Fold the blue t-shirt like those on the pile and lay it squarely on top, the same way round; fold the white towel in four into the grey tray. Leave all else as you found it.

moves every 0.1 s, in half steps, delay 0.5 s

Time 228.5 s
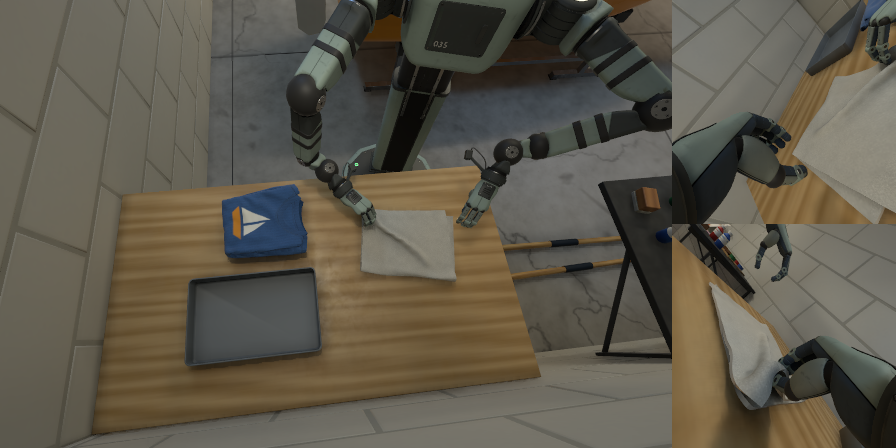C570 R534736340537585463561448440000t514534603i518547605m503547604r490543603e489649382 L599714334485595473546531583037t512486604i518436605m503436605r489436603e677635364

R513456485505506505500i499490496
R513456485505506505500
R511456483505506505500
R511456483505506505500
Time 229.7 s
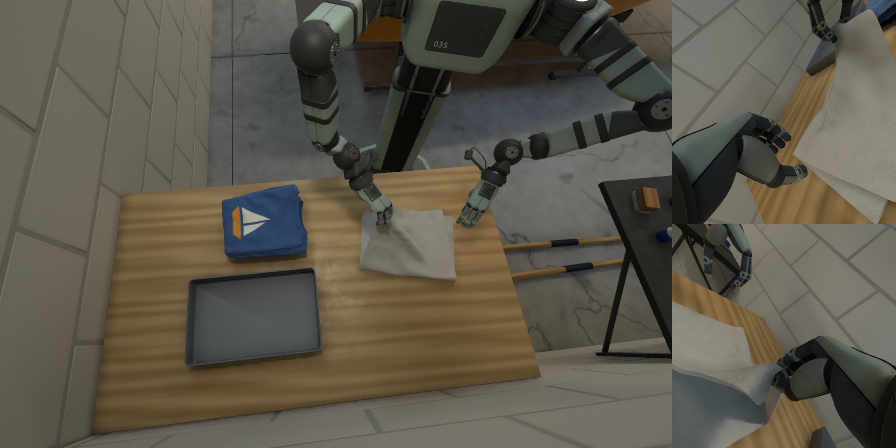C570 R540709330523593470557462427000t514534603i518547605m503547604r490542603e496612377 L599714334485595473546531583037t512486604i518436605m503436605r489436603e677635364

hold
hold
R500498502
hold
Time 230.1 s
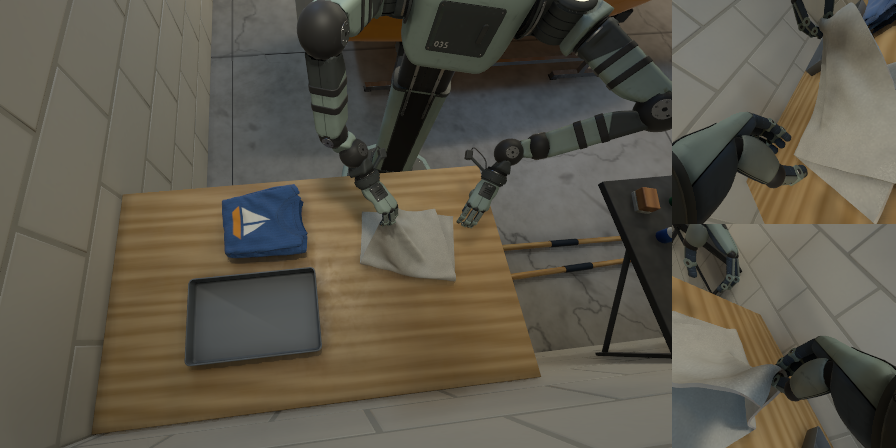C570 R542703328520594473555466424000t514534603i518547605m503547604r490542603e499605378 L599714334485595473546531583037t512486604i518436605m503436605r489436603e677635364

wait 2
R500486490500502502500
R499474478503504503500
R500468471505504503500
R502468471505504503500
R502470473505504503500
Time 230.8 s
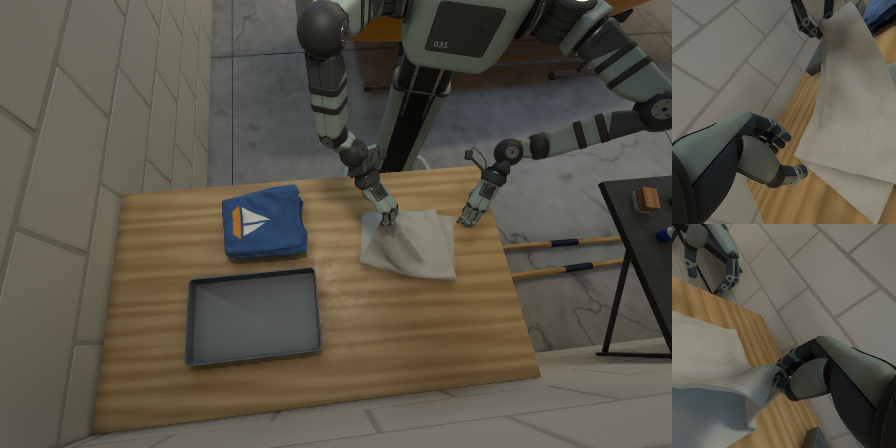C570 R542703328520594473556466424000t514534603i518547605m503547604r490542603e499605378 L599714334485595473546531583037t512486604i518436605m503436605r489436603e677635364

R500470473505504503500
R498468472505504503500
R499470476503504503500
R499480486t501513495
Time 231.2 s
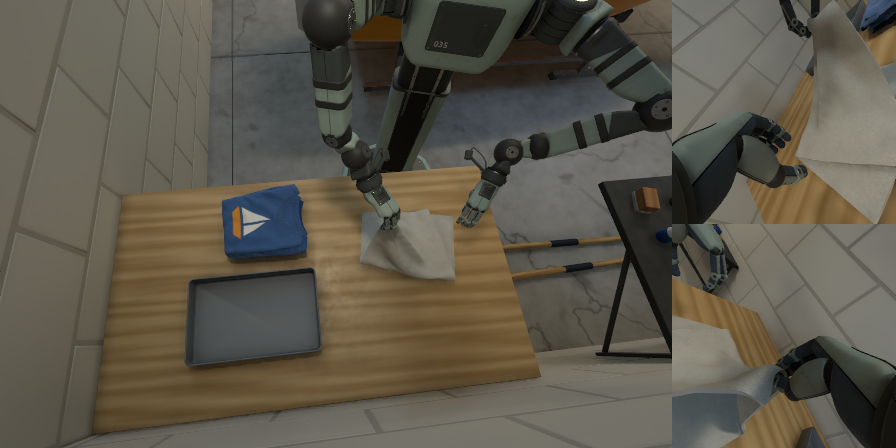C570 R542699323518595474554469422000t514534603i518547605m503547604r490542603e502600378 L599714334485595473546531583037t512486604i518436605m503436605r489436603e677635364

R499492496500500502500
hold
Rm501497499
hold
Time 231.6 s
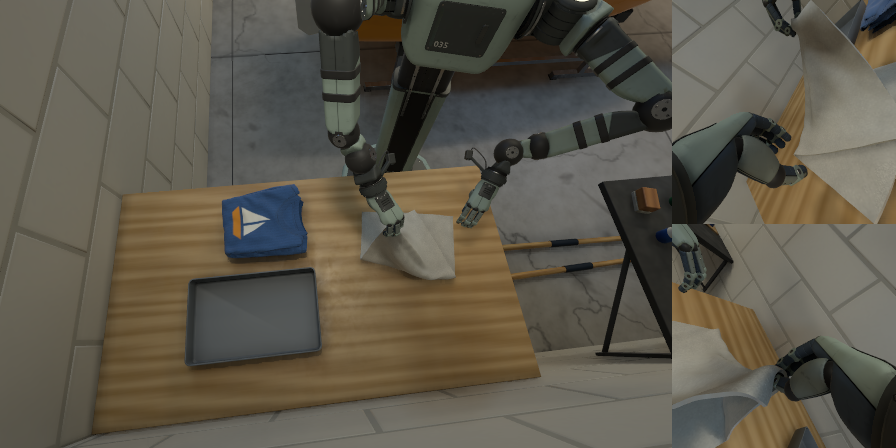C570 R542692316515596477553473419000t514534603i518547605m503547604r490542603e505595379 L599714334485595473546531583037t512486604i518436605m503436605r489436603e677635364

hold
R501500504r500499500
R499500504
hold
hold
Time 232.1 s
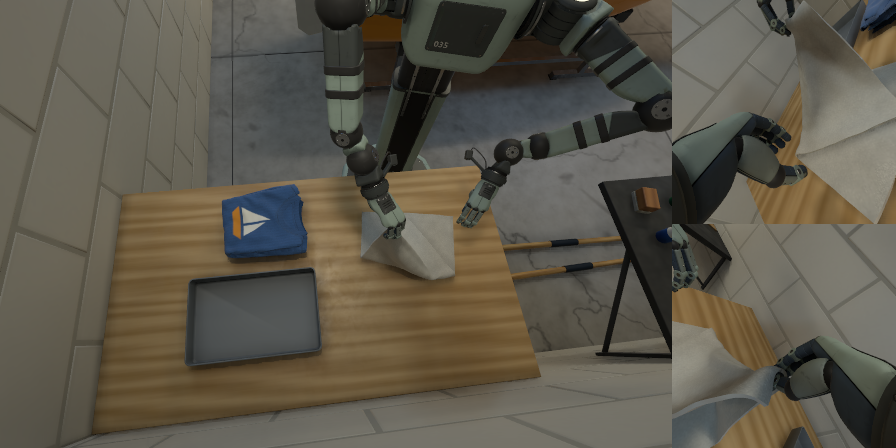C570 R542691315514596478553474419000t514534603i518547605m504547605r490542603e507593380 L599714334485595473546531583037t512486604i518436605m503436605r489436603e677635364

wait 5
R502474502502510500500 L502480500502492508500i500499500m500499500r500499500
R505448503502522500500 L503460495506484515500t500501500r500498500
R507436505502526502500 L505450493506482519500i500498500
R507436505502526502500 L506450492506482519500m500499500
R506436501502526502500 L505452493506482517500t500501500m500499500r500499500
